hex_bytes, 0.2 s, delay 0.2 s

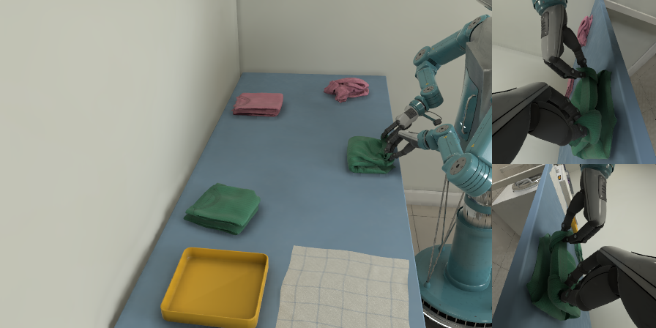R 494 903 1653, -59 80 11, -57 -32 -76, 0, tips 16 37 125, 22 54 125, 3 51 127. L 472 903 1526, -60 79 10, 27 32 -91, 1, tips 17 -39 125, 23 -55 124, 8 -54 127. Base. Camera 966, -2 52 86, 100 4 0

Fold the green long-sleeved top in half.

80E7F8809800800800FFF80080080080080080080080080080F800809800800800FFF800800800800800800800800800800800800
